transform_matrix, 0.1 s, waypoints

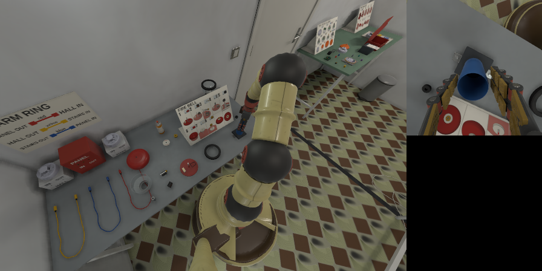R 443 -375 111, 0 0 -100, -61 79 0, 64. Base. Camera 38 154 933, 47 -25 -85, -46 -89 0
matrix: -0.790 -0.614 -0.003 0.443 -0.614 0.790 -0.003 -0.375 0.004 -0.001 -1.000 0.111; gripper: 0.064
base: 0.000 0.000 0.000

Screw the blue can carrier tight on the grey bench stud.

matrix: -0.289 -0.957 -0.003 0.443 -0.957 0.289 -0.002 -0.375 0.003 0.003 -1.000 0.111; gripper: 0.042
base: 0.001 0.000 0.000
